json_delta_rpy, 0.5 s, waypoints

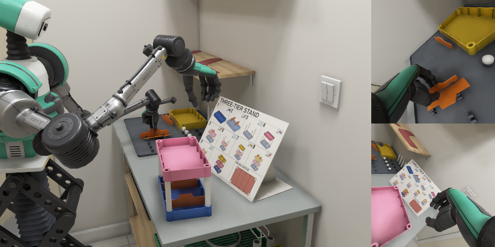R 553 -176 398, 12 11 -99, 75 64 16, 29, tips 15 25 124, 21 69 125, 4 69 125, -12 70 122, -28 72 109. L 436 535 46, -2 -2 -100, 13 -99 1, 17, tips 15 -30 124, 23 -63 125, 6 -63 125, -10 -41 66, -22 -39 59. Base. Camera 380 -1168 694, 12 93 -34, 99 -14 -4

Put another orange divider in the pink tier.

{"right": {"position": {"x": 0.1, "y": -0.3, "z": -0.2}, "thumb": {"thumb_x": 0.0, "thumb_y": 0.1, "thumb_z": 0.0}, "index": {"index_x": 0.0, "index_y": 0.0, "index_z": 0.4}, "middle": {"middle_x": 0.0, "middle_y": -0.5, "middle_z": 0.5}, "ring": {"ring_x": 0.0, "ring_y": -0.1, "ring_z": 0.0}, "little": {"little_x": 0.1, "little_y": -0.1, "little_z": 0.0}}, "left": {"position": {"x": 0.5, "y": -0.6, "z": -1.7}, "grip": 0.14, "thumb": {"thumb_x": 0.0, "thumb_y": -3.6, "thumb_z": 0.0}, "index": {"index_x": 0.0, "index_y": 2.5, "index_z": 0.0}, "middle": {"middle_x": 0.0, "middle_y": 3.0, "middle_z": 0.0}, "ring": {"ring_x": 0.0, "ring_y": 0.1, "ring_z": -0.2}, "little": {"little_x": 0.2, "little_y": 0.0, "little_z": -0.3}}, "base": {"forward": 0.2, "left": 0.0, "turn_left": 0.0}}
